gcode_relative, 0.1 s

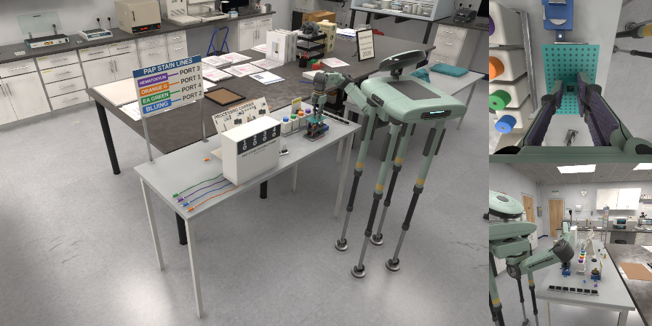R 315 387 1045, -1 0 -100, -86 -50 0, 21. Base. Camera -1585 1237 2023, 82 -16 -55, -20 -98 -1

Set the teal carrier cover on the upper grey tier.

G91 G1 X-0.3 Y-0.1 Z-5.6 A0.0 B0.0 C0.0 S0.0
